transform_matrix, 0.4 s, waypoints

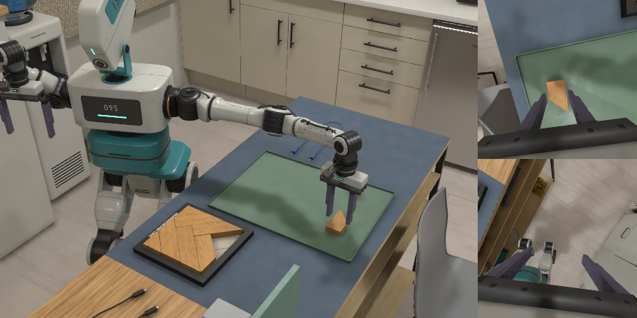R 317 -196 254, 0 0 -100, 0 -100 0, 128. L 310 765 51, 0 0 -100, -42 -91 0, 54. Base. Camera 1632 728 1120, -82 -17 -55, -19 98 -1
right matrix: 1.000 0.000 0.001 0.317 0.000 -1.000 0.000 -0.196 0.001 0.000 -1.000 0.254; gripper: 0.128
left matrix: 0.909 -0.416 -0.002 0.310 -0.416 -0.909 -0.002 0.765 -0.001 0.003 -1.000 0.051; gripper: 0.054
base: 0.000 0.000 0.000

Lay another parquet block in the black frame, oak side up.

left matrix: 0.909 -0.416 -0.001 0.311 -0.416 -0.909 -0.001 0.765 0.000 0.002 -1.000 0.034; gripper: 0.057
